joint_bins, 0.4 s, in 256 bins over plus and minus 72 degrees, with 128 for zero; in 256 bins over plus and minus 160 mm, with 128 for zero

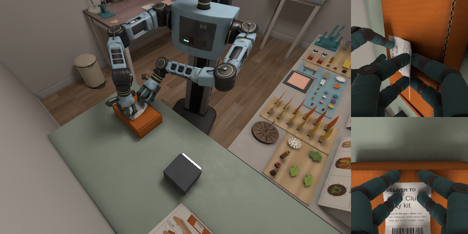R joints 81 28 -83 75 -105 87 -26, 583 -152 87, 13 -4 -99, -30 -95 0, 22, tips 19 -19 131, 19 19 131, -19 18 131, -19 -18 131. L joints 79 5 -99 100 -154 76 -90, 493 -123 95, 73 -24 -64, -61 19 -77, 0, tips 18 6 130, 19 -5 130, -19 -6 130, -19 6 130. Torso joints 656. Base. Camera 921 295 752, -52 -27 -81, -46 89 0

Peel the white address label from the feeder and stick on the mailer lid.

128 128 128 128 128 128 128 49 128 128 128 128 128 128 128 129 129 128 128 129 128 128 128 128 128 128 128 8 128 136 130 128 115 133 128 115 133 128 138 131 128 128 128 128
